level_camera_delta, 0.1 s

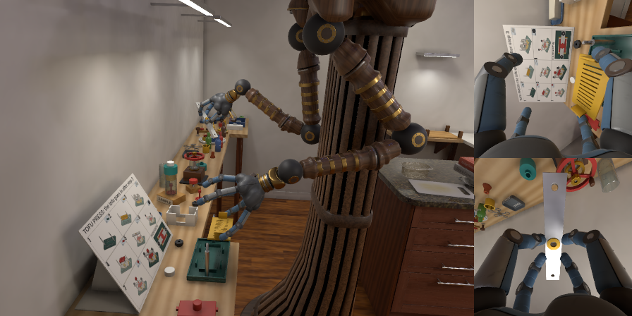R -153 402 1837, -68 64 36, -73 -59 -33, 44, tips 0 -32 178, 33 2 178, 2 32 177, -31 -2 177. L -51 540 1042, -85 52 5, 40 59 70, 178, tips 0 107 179, 91 0 183, 0 -91 183, -107 -5 179. Base. Camera 1659, 1 33 95, 100 -4 0

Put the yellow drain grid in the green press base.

R500499499500500500485t502513494i482487491m487485493r514512493 L502533497500500500485t500490503i500500500m500499499r515511504 B500500500
